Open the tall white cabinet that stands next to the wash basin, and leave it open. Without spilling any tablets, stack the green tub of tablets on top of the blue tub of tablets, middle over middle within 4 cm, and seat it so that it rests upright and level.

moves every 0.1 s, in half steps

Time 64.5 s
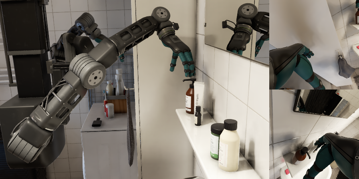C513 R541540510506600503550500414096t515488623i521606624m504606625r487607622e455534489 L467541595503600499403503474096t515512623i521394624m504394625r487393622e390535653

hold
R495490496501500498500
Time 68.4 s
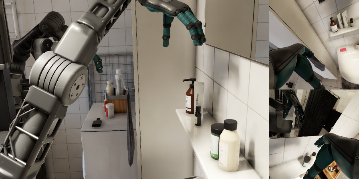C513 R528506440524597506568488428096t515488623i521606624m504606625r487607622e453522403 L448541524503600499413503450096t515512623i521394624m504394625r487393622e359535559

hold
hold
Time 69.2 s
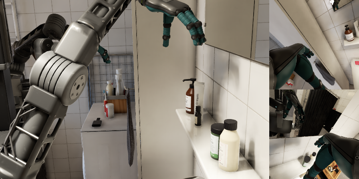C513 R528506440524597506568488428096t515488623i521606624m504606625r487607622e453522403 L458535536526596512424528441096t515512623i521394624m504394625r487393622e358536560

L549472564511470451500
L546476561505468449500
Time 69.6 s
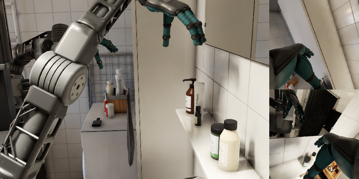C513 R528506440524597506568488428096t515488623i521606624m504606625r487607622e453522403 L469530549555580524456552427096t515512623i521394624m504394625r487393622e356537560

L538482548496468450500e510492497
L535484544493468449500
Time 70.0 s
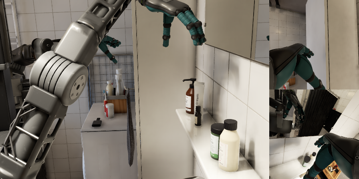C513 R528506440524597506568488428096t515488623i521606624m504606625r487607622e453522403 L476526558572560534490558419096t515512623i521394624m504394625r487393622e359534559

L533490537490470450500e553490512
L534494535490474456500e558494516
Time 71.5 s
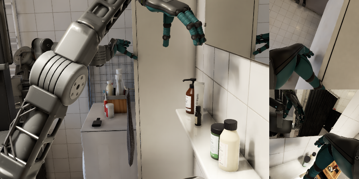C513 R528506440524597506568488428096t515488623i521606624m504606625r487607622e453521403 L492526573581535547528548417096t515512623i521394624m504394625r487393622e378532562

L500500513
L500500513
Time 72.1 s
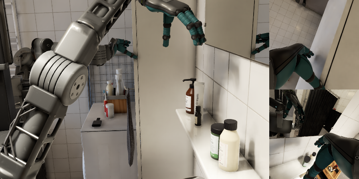C513 R528506440524597506568488428096t515488623i521606624m504606625r487607622e453521403 L492526576581535547528547417096t515512623i521394624m504394625r487393622e377533564

L500500513
L500500513
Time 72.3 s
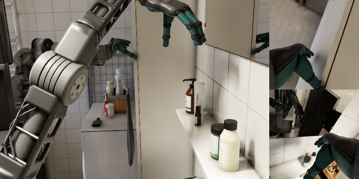C513 R528506440524597506568488428096t515488623i521606624m504606625r487607622e453521403 L492526577581535547528547417096t516515622i521394624m504394625r487393622e376534564

L500500513
L499500515t499494502
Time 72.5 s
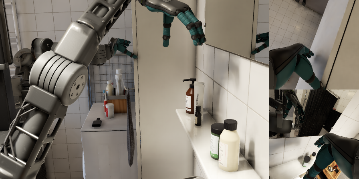C513 R528506440524597506568488428096t515488623i521606624m504606625r487607622e453521403 L492526579581535547528547416096t517519621i521394624m504394625r487393622e376534565

L501500498t498492503
Lt497489504
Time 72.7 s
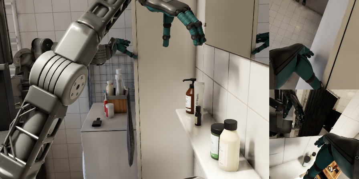C513 R528506440524597506568488428096t515488623i521606624m504606625r487607622e453521403 L492526578581535547528547416096t516517621i521394624m504394625r487393622e376534565

Lt497489504
Lt498490503
Lt498489503
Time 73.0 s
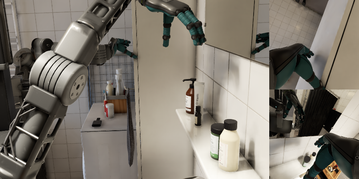C513 R528506440524597506568488428096t515488623i521606624m504606625r487607622e453521403 L492526578581535547528547416096t516516622i521394624m504394625r487393622e376534564

hold
L500502506500498500500t498489503
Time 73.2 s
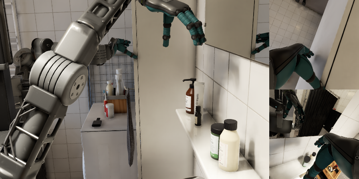C513 R528506440524597506568488428096t515488623i521606624m504606625r487607622e453521403 L492526578581535547528547416096t516515622i521394624m504394625r487393622e376534564

L499500510t498488503
L497500514
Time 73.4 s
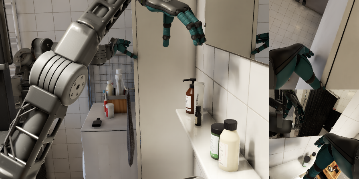C513 R528506440524597506568488428096t515488623i521606624m504606625r487607622e453521403 L492526578581535547528547416096t516516622i521394624m504394625r487393622e376534564

L495500513502496501500t497487504
L492500512t496485504
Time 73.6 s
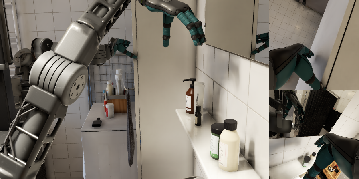C513 R528506440524597506568488428096t515488623i521606624m504606625r487607622e453521403 L492526578581535547528547416096t517518621i521394624m504394625r487393622e376534564

L488500511t495482505
L480500508t494481505
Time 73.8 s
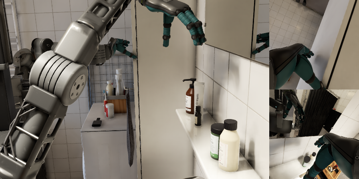C513 R528506440524597506568488428096t515488623i521606624m504606625r487607622e453521403 L491526579581535547528547417096t518518621i521394624m504394625r487393622e375534565

L469500508t494479506
L461498509t493478506
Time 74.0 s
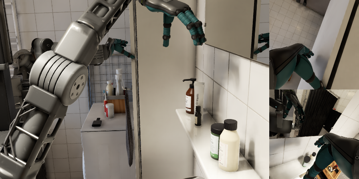C513 R528506440524597506568488428096t515488623i521606624m504606625r487607622e453521403 L488526578581535547528547416096t518518621i521394624m504394625r487393622e373536565

L454498511502496501500t493477506
L448500515t493477506
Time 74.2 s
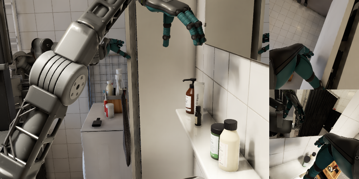C513 R528506440524597506568488428096t515488623i521606624m504606625r487607622e453521403 L483526578581535547529547417096t516517621i521394624m504394625r487393622e369538567

L443500518502494501500t494476506
L442500520t494475506
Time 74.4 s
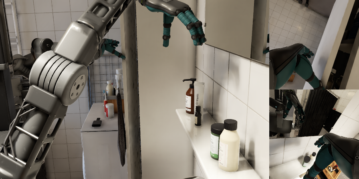C513 R528506440524597506568488428096t515488623i521606624m504606625r487607622e453521403 L479526579581535547529547416096t515517621i521394624m504394625r487393622e364541568

L445500523t495474506e467546522
L452500517502494501500t496473506e474540520
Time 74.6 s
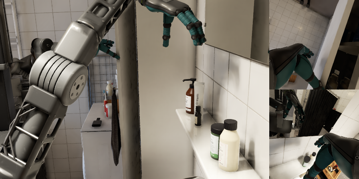C513 R528506440524597506568488428096t515488623i521606624m504606625r487607622e453521403 L471526580580535548529547416096t514516621i521394624m504394625r487393622e360547571

L460502501
L474502491
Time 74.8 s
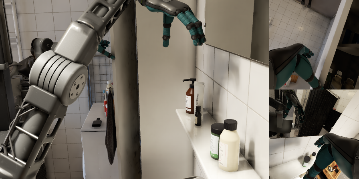C513 R528506440524597506568488428096t515488623i521606624m504606625r487607622e453521403 L466526580580536548529547417096t511510623i521394624m504394625r487393622e358550572

L496500488t500481503
L515500499t503487502
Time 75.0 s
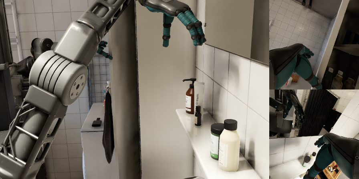C513 R528507440524597506568488428096t515488623i521606624m504606625r487607622e453521403 L465526578580536549530547417092t508501625i521394624m504394625r487393622e357549572

L530500517t505493501
L524500534t507495501
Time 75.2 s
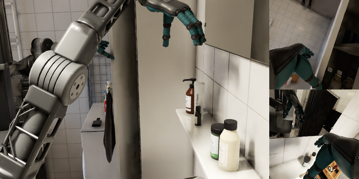C513 R528507440524597506568488428096t515488623i521606624m504606625r487607622e453521403 L468526579580536549530547417096t510506624i521394624m504394625r487393622e359547571

L502498547t505492502
L477498553t502485504
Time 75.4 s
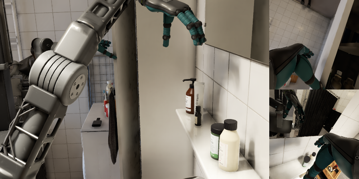C513 R528506440524597506568488428096t515488623i521606624m504606625r487607622e453521403 L468526582580536548529547417096t517519621i521394624m504394625r487393622e359549572

L455498550503494499500
L442498550503492497500t498472508
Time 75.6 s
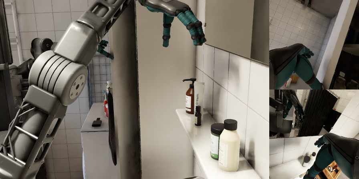C513 R528507440524597506568488428096t515488623i521606624m504606625r487607622e453521403 L464526585580536548529547416096t518526617i521394624m504394625r487393622e356556575

L435500551503490497500t497467510
L437500552503490499500t497462511
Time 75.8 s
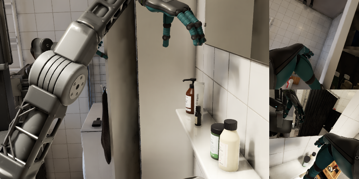C513 R528507440524597506568488428096t515488623i521606624m504606625r487607622e453521403 L456526589580536548529546416096t517528616i521394624m504394625r487393622e354566579

L445500553t497459511e468548499
L449502554503488499500t498456511e446520479
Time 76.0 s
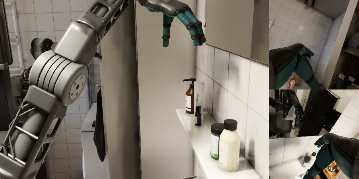C513 R528506440524597506568488428096t515488623i521606624m504606625r487607622e453521403 L450525592580536547529546416096t514526617i521394624m504394625r487393622e351572579

L446504564t500456511
L447504572504486499500t502456510
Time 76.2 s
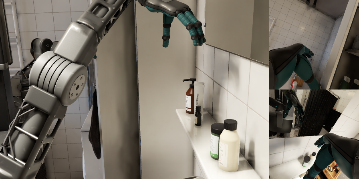C513 R528507440524597506568488428096t515488623i521606624m504606625r487607622e453521403 L443525597580536548529546416096t511522618i521394624m504394625r487393622e343574576

L451506578t504459509
L456508582504486499500t507460509
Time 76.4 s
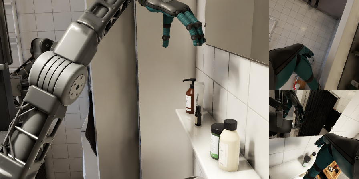C513 R528507440524597506568488428096t515488623i521606624m504606625r487607622e453521403 L436525603579537549530546417096t507519619i521394624m504394625r487393622e336576571

L464510583t510463508
L473510584505486498500t513466507
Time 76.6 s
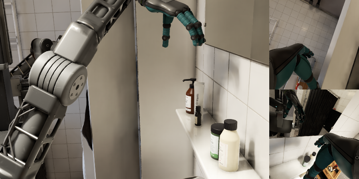C513 R528507440524597506568488428096t515488623i521606624m504606625r487607622e453521403 L430525610579537549530546417096t503511622i521394624m504394625r487393622e331578567

L480510580t516471506
L487508578506488496500t518477505
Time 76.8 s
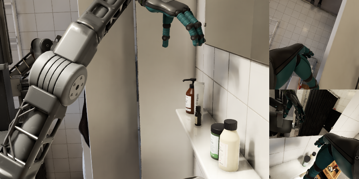C513 R528507440524597506568488428096t515488623i521606624m504606625r487607622e453521403 L426525617577538551532547417091t500500624i521394624m504394625r487393622e328579565

L493506574t520485504
L495504568504490495500t523493503
